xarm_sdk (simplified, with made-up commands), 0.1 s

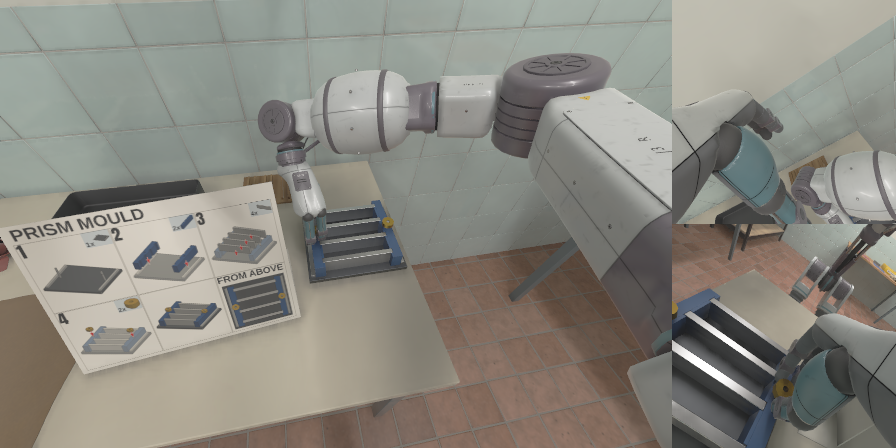R 624 -45 77, 0 -1 -100, -100 -7 0, 18, tips 20 37 153, 31 77 154, 6 74 154. L 665 -72 588, 0 0 -100, -100 0 0, 119, tips 22 14 152, 30 -130 154, 6 -130 154. Base. Head -11 49. Camera 204 -16 575, 65 -13 -75, -20 -98 0
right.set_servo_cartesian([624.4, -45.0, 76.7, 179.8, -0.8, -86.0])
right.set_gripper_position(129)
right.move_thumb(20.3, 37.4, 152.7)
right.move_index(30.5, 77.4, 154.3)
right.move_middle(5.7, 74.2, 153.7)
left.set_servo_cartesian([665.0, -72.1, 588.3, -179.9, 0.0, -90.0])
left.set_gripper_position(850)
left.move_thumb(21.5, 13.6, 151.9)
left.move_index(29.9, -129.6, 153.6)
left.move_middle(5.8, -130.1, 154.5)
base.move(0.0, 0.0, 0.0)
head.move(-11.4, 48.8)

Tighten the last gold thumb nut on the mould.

right.set_servo_cartesian([622.3, -44.4, 76.8, 179.9, -0.2, -101.8])
right.set_gripper_position(22)
right.move_thumb(24.0, 62.8, 143.8)
right.move_index(29.4, 62.2, 149.0)
right.move_middle(6.5, 67.2, 150.8)
left.set_servo_cartesian([664.3, -72.0, 588.4, -179.9, 0.0, -90.0])
base.move(0.0, 0.1, 0.0)
head.move(-11.4, 48.9)
